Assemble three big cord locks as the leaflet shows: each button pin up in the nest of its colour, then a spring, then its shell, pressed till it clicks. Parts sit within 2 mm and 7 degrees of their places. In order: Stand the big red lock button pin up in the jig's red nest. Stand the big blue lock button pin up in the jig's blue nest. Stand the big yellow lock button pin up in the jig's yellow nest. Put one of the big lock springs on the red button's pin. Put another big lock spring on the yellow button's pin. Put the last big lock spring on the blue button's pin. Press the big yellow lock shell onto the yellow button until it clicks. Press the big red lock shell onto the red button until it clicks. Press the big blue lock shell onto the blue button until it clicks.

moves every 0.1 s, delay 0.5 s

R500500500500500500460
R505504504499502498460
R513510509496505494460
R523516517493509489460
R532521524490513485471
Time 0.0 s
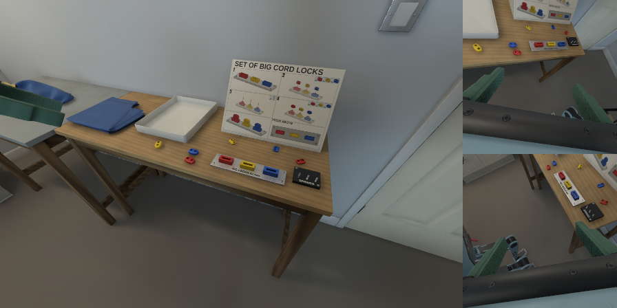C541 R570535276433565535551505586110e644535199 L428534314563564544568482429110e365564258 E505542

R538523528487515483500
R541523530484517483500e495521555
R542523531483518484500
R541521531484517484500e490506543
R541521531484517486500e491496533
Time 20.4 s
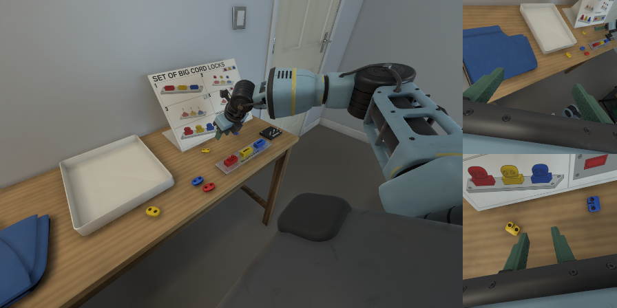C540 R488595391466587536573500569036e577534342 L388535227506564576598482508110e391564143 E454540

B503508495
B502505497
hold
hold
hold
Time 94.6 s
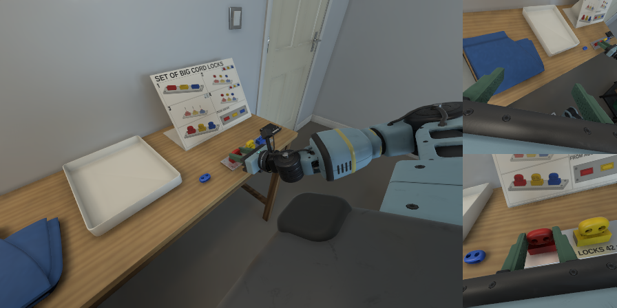C540 R501601371432532566570500572040e607549328 L388535227506564576598482508110e392564142 E454540

R501502499496499497513
R501501499
hold
hold
R500499500
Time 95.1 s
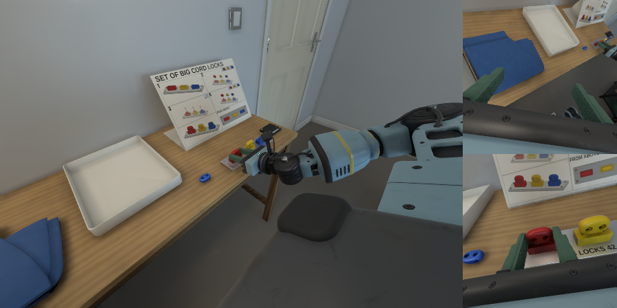C540 R501602372432530566570500572040e607549328 L388535227506564576598482508110e392565143 E454540

R504496497
R509493492
R514487487
R515483484500501499500
R506489487496501496500
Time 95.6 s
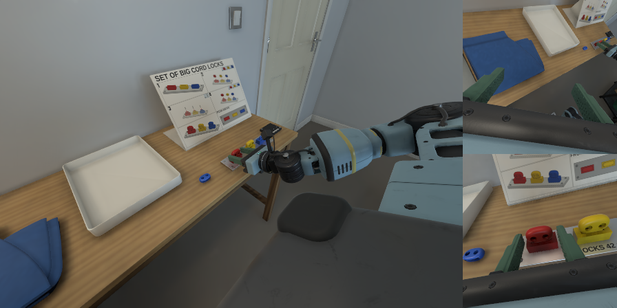C540 R501602371432534565569500572053e608548327 L388535227506564576598482508110e392564142 E454540

R495498491492501492500
R490503491489501489500
R489504487488502487500
R489504484486502485500
R487504483483502483500
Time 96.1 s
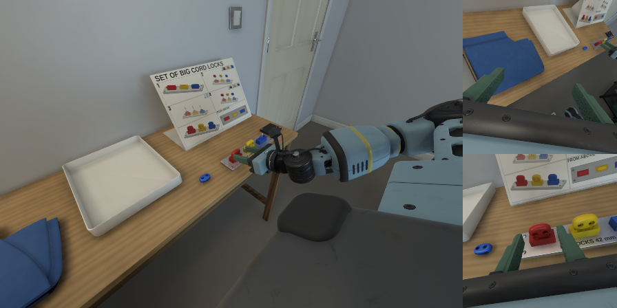C540 R507596365433535565570500572053e613543322 L388535227506564576598482508110e392564142 E454540

R484504484481502482500
R480505486479502481500e454513529
R477505488478502480500e445508530
R475503491478502479500e439507527
R473504494477502480500
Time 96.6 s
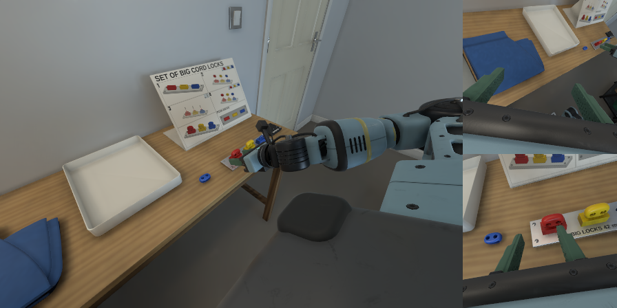C540 R502597358447564556572499570053e605548329 L388535227506564576598482508110e392564142 E454540

R470504497477502480500
R470504498478501481500
R472505499480501483500
R477507500482501485500
R483510499487501489500
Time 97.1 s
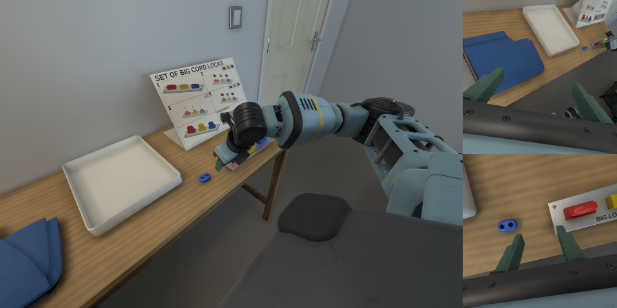C540 R490599352479594525573499568053e575553343 L388535227506564576598482508110e392564142 E454540

R490511498492501492500
R496507499496501496500
hold
hold
hold
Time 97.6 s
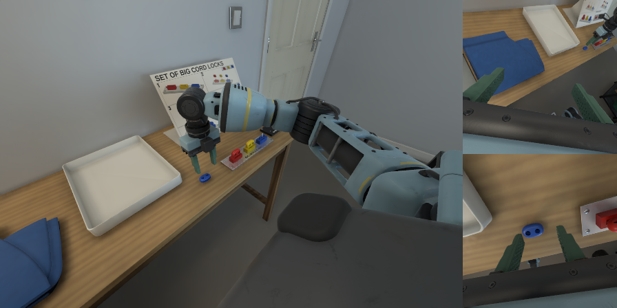C540 R474602350513598486574500567053e544555345 L388535227506564576598482508110e392564142 E454540

hold
R500504499500498500500
R501508497500495500500
R504512494
R507512493
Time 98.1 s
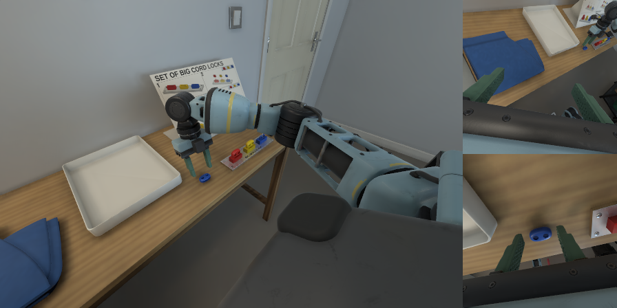C540 R473604350516597482575500567053e540556344 L388535227506564576598482508110e392564142 E454540

R506509495
R503506497
R501503498
R500502499
hold
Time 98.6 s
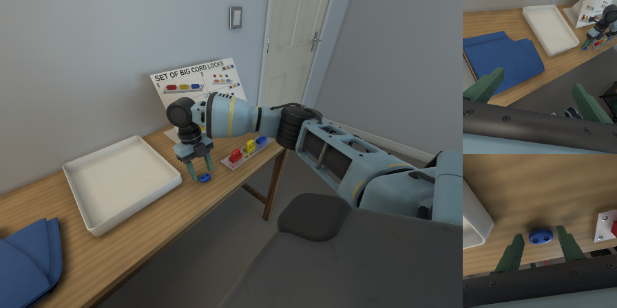C540 R475609348517597483572500570053e542558344 L388535227506564576598482508110e392564142 E454540

R500501500500500500460
R500501500500500500460
R500501500500500499460
R500501500500500499490
R500501500500500500490
R500501500500500500490
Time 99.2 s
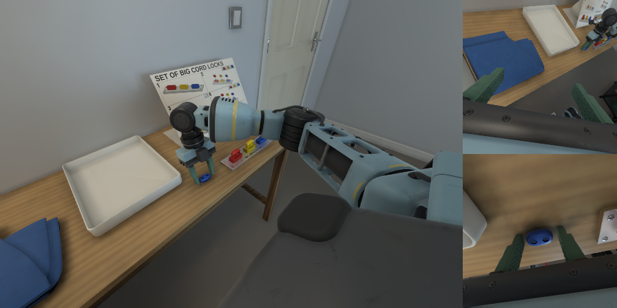C540 R476610347516597483572500570053e543559344 L388535227506564576598482508110e392564142 E454540

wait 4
R499497502e497494501
R496492504
R493483507
R492478509
R495475507502500502500
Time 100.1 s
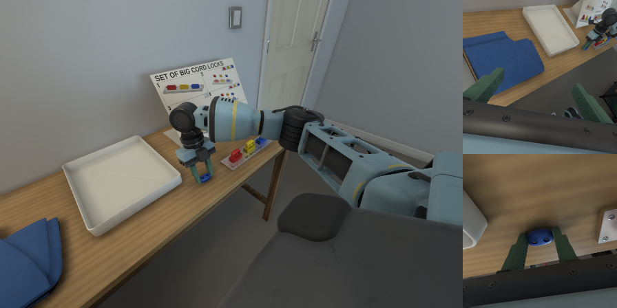C540 R475610347517597483572500570040e543559344 L388535227506564576598482508110e392564142 E454540

R500474504505500505500
R506469504510499509500
R509466505515499514500
R512474507520499518500
R515486508522498520500
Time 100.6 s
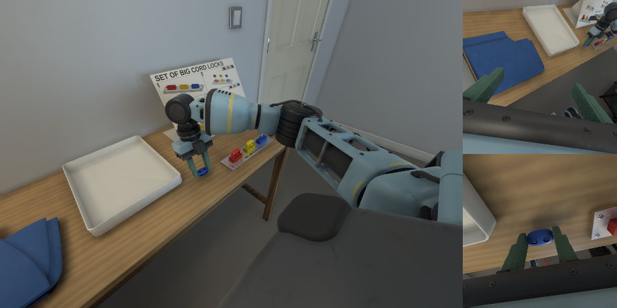C540 R473602350517597483572500570040e540554344 L388535227506564576598482508110e392564142 E454540

R516494508523497522500
R516498508523497523500e561502489
R518500511523497523500e562501483
R520500515523497522500e564500478
R524500523523497522500e563496472
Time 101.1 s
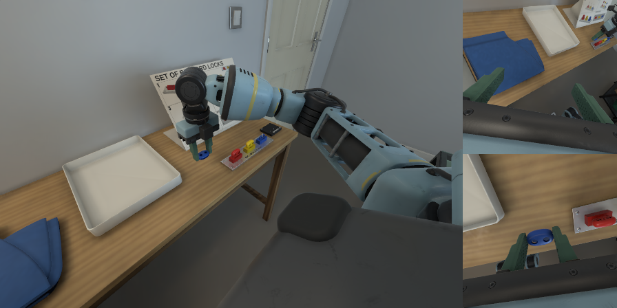C540 R477587353492599510571498571040e561550346 L388535227506564576598482508110e392564142 E454540

R527499529522497522500
R529498527518497519500
R531499522514498515500
R532499521512499513500
R535500526510500511500e524489478
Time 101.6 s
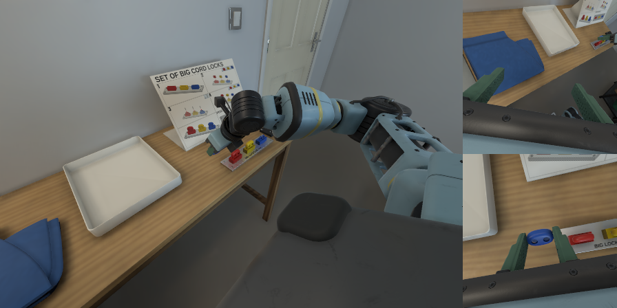C540 R487587360452573548568497573040e594550336 L388535227506564576598482508110e392565142 E454540

R538500532507501509500
R538500537504502507500
R537502538502502505500
R534504536502502505500
R531507532502502504500
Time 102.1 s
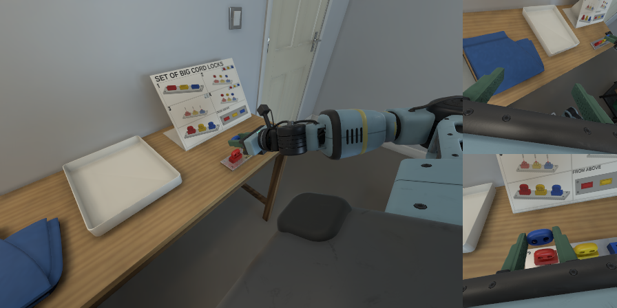C540 R504587374432539562567497574040e615542321 L388535227506564576598482508110e392564142 E454540

R523511522502501503500
R514512513e502517497 Le500501500
R506507506501500501500
hold
hold
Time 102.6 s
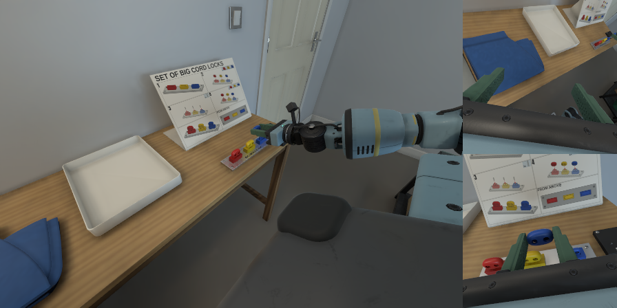C540 R524588394430527567569500572040e620543315 L388535227506564576598482508110e392564142 E454540

hold
R499502500
R499503501
R498504502500499500500
R498504502
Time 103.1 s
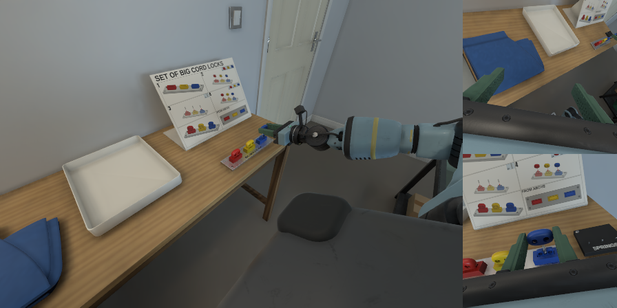C540 R530591399430524568570500572040e621548314 L388535227506564576598482508110e392564142 E454540

R499504502
R500504501
R500504500
R500504500
R500505500
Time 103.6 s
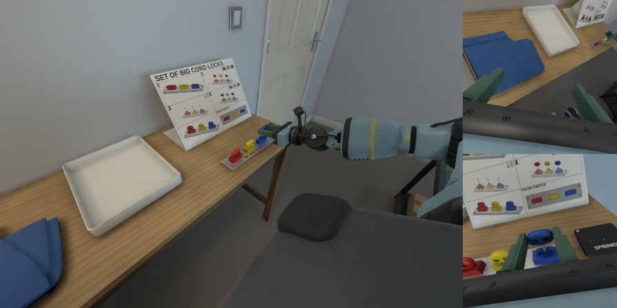C540 R529593400430524567569500572040e620549315 L388535227506564576598482508110e392564142 E454540

R501506500
R500505500
R500505500
R500506500
R500506500
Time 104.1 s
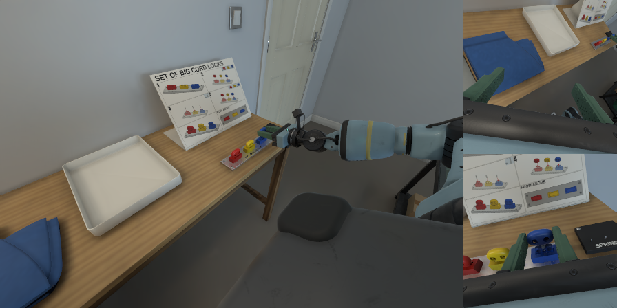C540 R529596400430524567569500572040e619550316 L388535227506564576598482508110e392564142 E454540

R500506500
R500506500
hold
hold
hold
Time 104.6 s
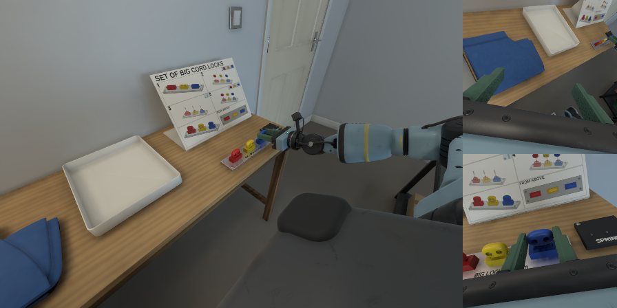C540 R529599400430524567569500572040e618550317 L388535227506564576598482508110e392564142 E454540

R501505500e498497503
R501510500e495495507
R500514499
R501518499
R501519500
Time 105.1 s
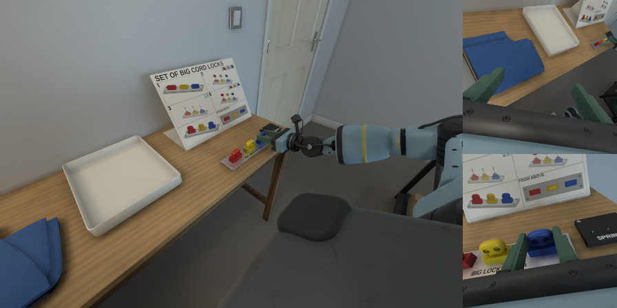C540 R529600400430524567569500572040e618550317 L388535227506564576598482508110e392564142 E454540

hold
hold
R501509499
R501502499496499496513
R501501499
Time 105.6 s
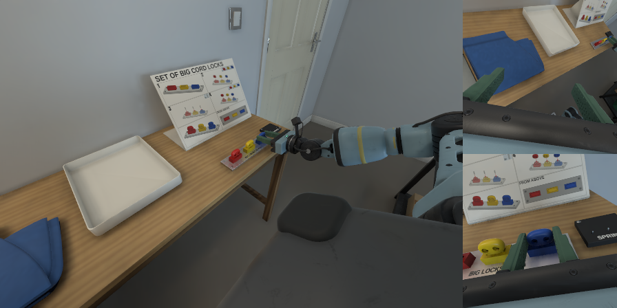C540 R528601401429519568569500572040e616549320 L388535227506564577598482508110e392564143 E454540

R501501499
hold
R501499499
R504497496
R508493492
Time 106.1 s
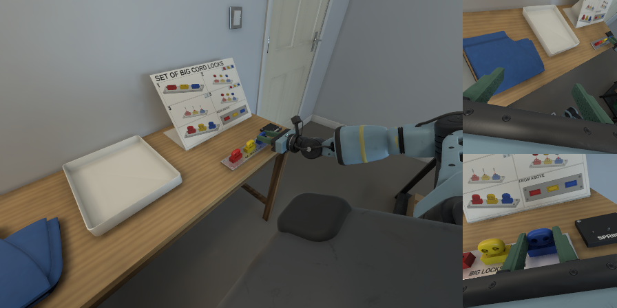C540 R529601400429523567569500573053e617548318 L388535227506564576598482508110e392564142 E454540

R513487487
R516481485
R513479488499500500500
R510479491498500498517
R515479486496501496500
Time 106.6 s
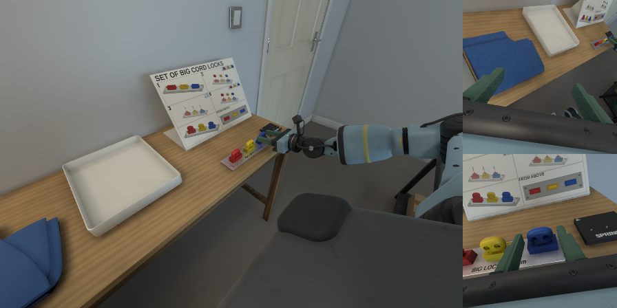C540 R531599398429524567569500573053e619548316 L388535227506564576598482508110e392564142 E454540

R522478479494501494500
R522479479492500493500
R518481482492499492500
R512486487493499492500
R506491492495499494500
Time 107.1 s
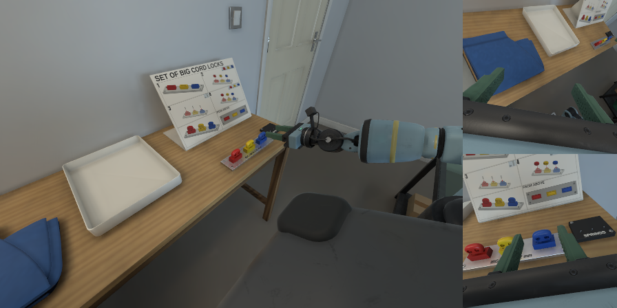C540 R539589391431528566569500572070e627542304 L388535227506564576598482508110e392564142 E454540

R502495496497500497500
hold
hold
hold
hold
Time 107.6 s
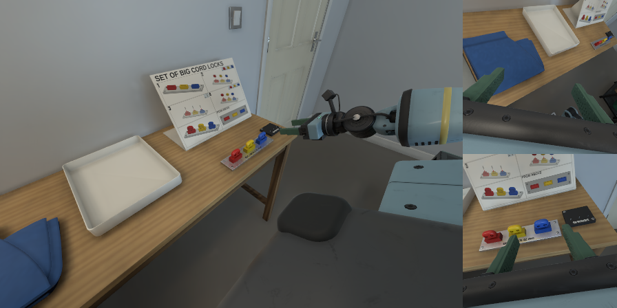C540 R548580382435546561569500573070e628520296 L388535227506564576598482508110e392564142 E454540

hold
hold
hold
hold
hold
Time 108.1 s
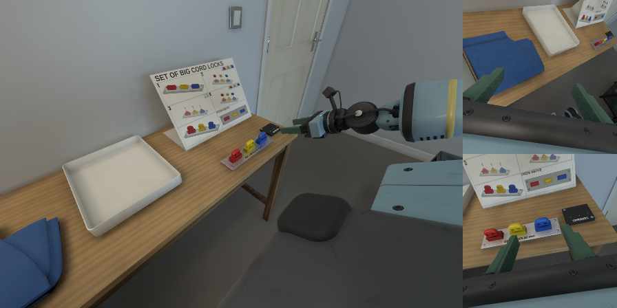C540 R548580382436547561569500572070e627518295 L388535227506564576598482508110e392564142 E454540

hold
hold
hold
hold
hold
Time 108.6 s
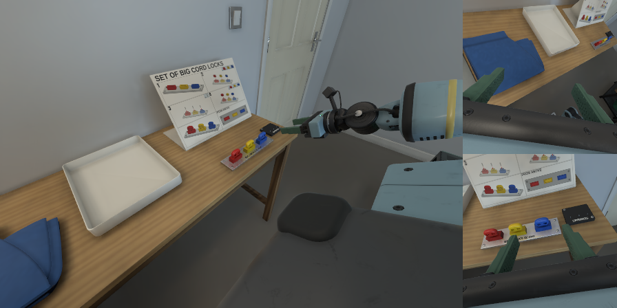C540 R548580382436547561569500572070e627518295 L388535227506564576598482508110e392564142 E454540

done
